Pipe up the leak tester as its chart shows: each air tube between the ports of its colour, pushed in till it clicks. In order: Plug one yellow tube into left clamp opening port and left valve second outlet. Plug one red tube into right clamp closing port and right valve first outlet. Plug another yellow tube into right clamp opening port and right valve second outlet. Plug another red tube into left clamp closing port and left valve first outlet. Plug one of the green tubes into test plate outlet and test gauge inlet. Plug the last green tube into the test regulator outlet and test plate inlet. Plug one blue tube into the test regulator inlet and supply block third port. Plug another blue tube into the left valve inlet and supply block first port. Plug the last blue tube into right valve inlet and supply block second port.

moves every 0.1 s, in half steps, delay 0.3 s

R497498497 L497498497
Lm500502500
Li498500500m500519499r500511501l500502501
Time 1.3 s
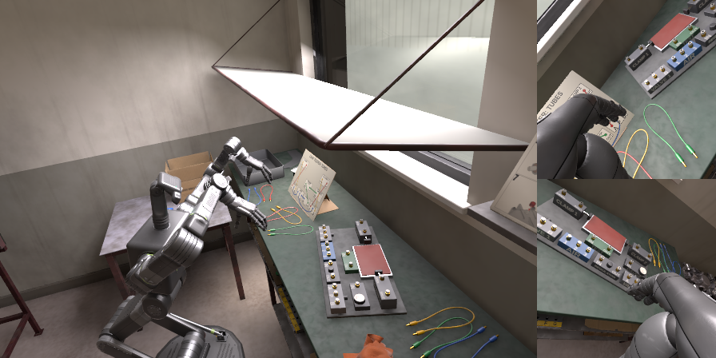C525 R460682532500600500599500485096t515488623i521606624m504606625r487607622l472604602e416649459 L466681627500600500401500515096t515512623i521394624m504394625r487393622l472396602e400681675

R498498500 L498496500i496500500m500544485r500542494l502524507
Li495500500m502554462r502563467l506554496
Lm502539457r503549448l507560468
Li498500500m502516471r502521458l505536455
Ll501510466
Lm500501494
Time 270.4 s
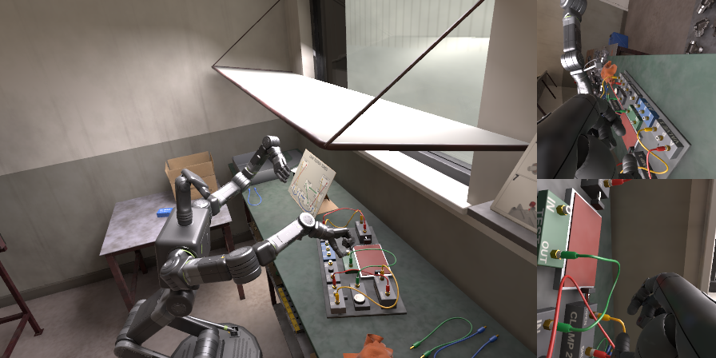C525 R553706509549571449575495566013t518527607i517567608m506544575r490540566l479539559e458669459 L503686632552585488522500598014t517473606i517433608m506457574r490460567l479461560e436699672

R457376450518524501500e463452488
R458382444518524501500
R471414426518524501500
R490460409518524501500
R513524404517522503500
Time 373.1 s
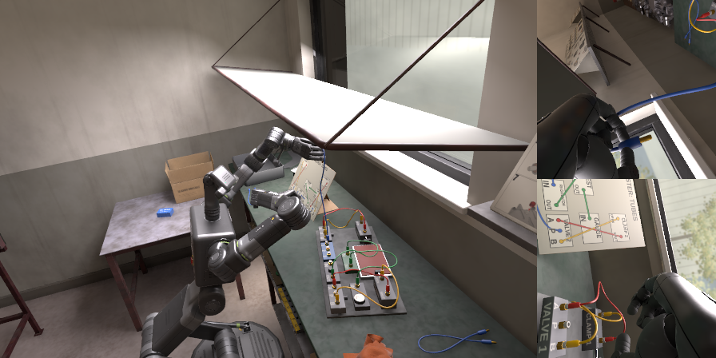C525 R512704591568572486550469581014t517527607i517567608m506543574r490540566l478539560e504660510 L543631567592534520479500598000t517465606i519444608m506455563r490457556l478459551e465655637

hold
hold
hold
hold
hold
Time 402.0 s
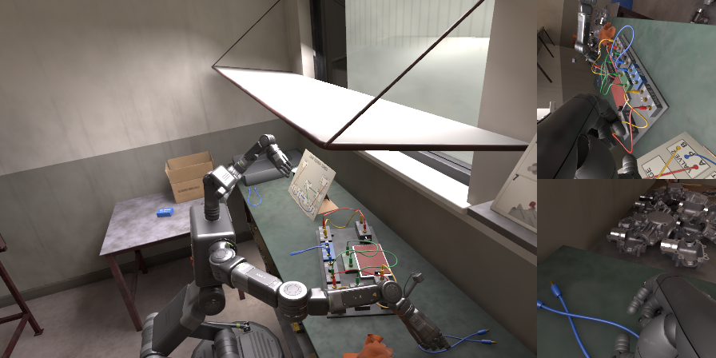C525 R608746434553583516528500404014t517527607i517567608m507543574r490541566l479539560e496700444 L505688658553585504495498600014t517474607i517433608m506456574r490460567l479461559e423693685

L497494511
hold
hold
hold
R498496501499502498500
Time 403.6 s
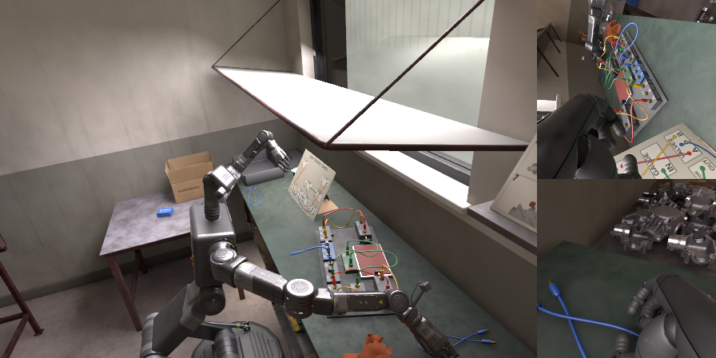C525 R613753432553583517531500405014t517527607i517567608m507543574r490541566l479539560e501705452 L504686664553585503493500600014t517474607i517433608m506456574r490460567l479461559e422693686

R498508501500498500500t500505500i500495500
R496506501
R498506499i501495500
R498506499i501495500
Rt500501500i501495500
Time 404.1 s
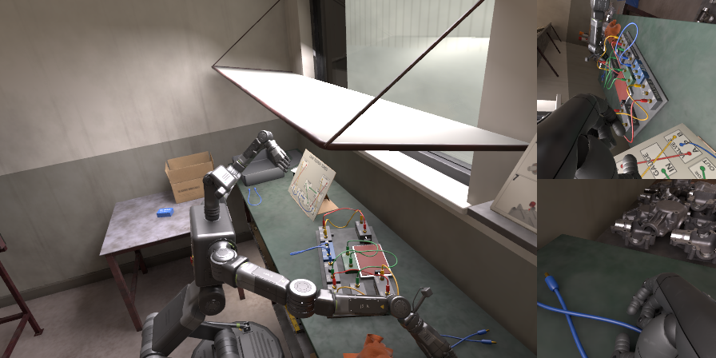C525 R614757432553583517531500405010t517529607i518565608m507543574r490541566l479539559e502707453 L504686664553585503493500600014t517474607i517433608m506456574r490460567l479461559e422693686

R498508499t499502500i500495500
Rt499503500i500495500
Rt499504500i500495500
R498510499t500504500i501495500
Ri501495500
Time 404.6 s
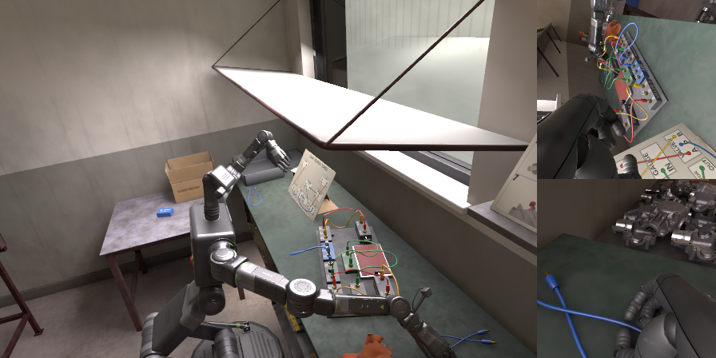C525 R614757432553583517532500405002t518533607i518557608m507543574r490541567l479539559e502707454 L503686664553585503493500600014t517474607i517433608m506456574r490460567l479461559e422693686

R498506499t500503500i501495499
R499496498t500504500i501495498
R499486498t500504498i501495497r500500499e499488498
R499476498t501513492i502487491m500500497r500500497l500500498e499482496
R498466499t502520487i504481485 Le496492501
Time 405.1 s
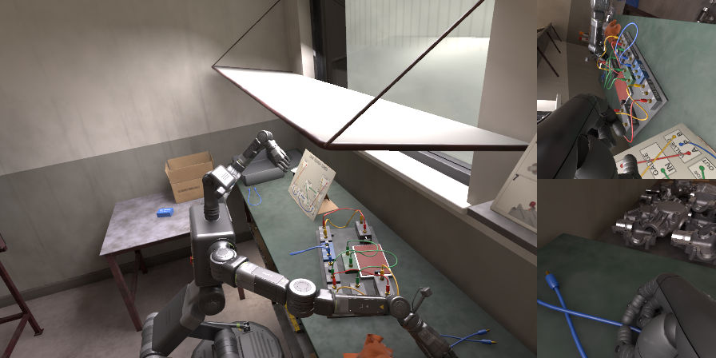C525 R614757432553583517532500405000t518536607i519552609m507543574r490541567l479539559e502707454 L503686664553585503493500600014t517474607i517433608m506456574r490460567l479461559e422693686

R496460501t502515490i503485489m500500497r500500497l501500497
R496464501t501511494i502489493m500500497r500500497
Rm500500497r500500497l501501497 L496498501
Rm500500497r500500497
Rm500500497r500500497l500500498
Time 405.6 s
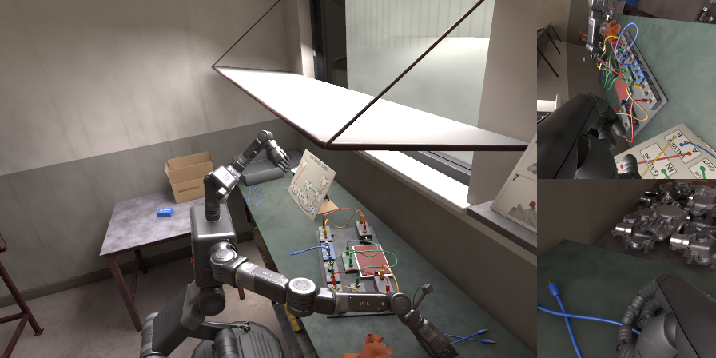C525 R614751431553583517531500405000t518537607i519551608m507543571r490541563l479539557e501703452 L504686664553585504494500600014t517474607i517433608m506456574r490460567l479461559e421692686

Rm500500497l500500498
Rm500500497r500501497l500500498
Rm500500497l500501498
Rm500501498
R498498499r499501499l500501499
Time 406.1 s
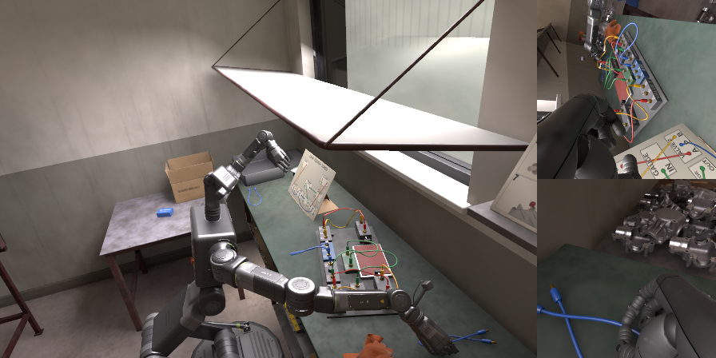C525 R614750431553583518531500405000t518537607i519551608m507544566r490540559l479540553e501703451 L503686664553585503494500600014t517474607i517433608m506456574r490460567l479461559e421692686

Rm500501499l500501499
Rr500501499
R498496501r500501499
hold
R498494501
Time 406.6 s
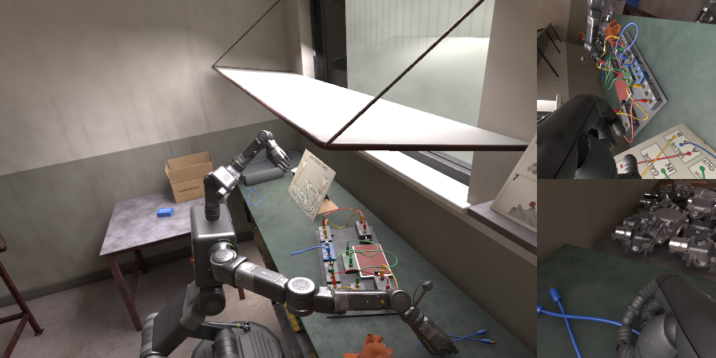C525 R614750431553583518531500405000t518537607i519551608m507545563r490542557l478541551e501703451 L503686664553585503493500600014t517474607i517433608m506456574r490460567l479461559e421692686

R498482501500498500500
R498464501500494500500
R496440501500490500500
R494422502501486502500
R493400504501480502500
R490384509501476502500e492454494
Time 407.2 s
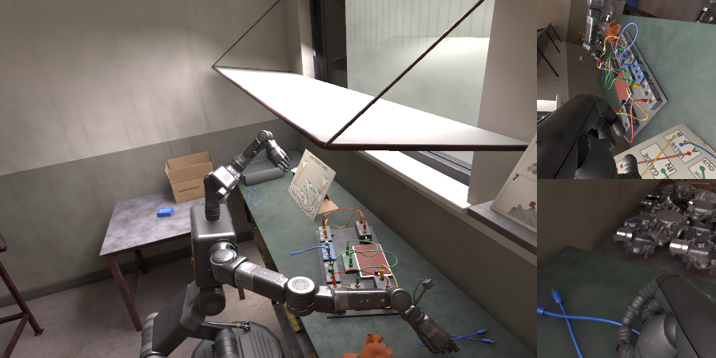C525 R614747431552583518533500406000t518537607i519551608m507545563r490543556l478542551e501702451 L504686664553585503493500600014t517474607i517433608m506456574r490460567l479461559e421692686

R485372514499470502500e488448495
R479368522497464503500e489448497
R472370528494460502500e488456495
R466372536494458500500e487456491
R457376547491454498500e480460487
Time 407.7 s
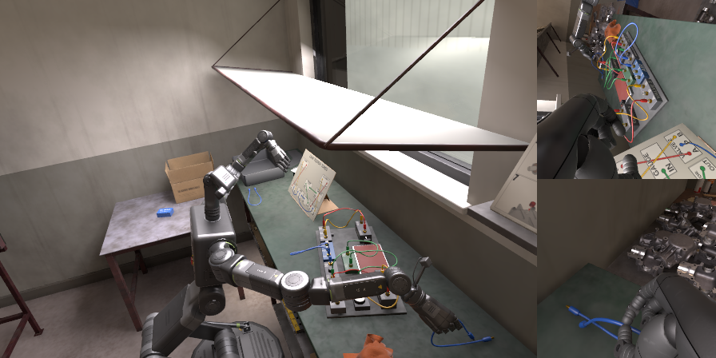C525 R612719434546584528552501415000t518537607i519551608m507545563r490543556l478542551e498689448 L503686664553585504494500600014t517474607i517433608m506456574r490460567l479461559e421692686

R448386553487450499500e478464487
R441396564485448498500t501514492i503487491e477470483
R433410574482446496500t502516490i504485488e473480478
R428424579482446495500t502518489i504483487e470488475
R425438582479444493500t502520487i504482485e473494476
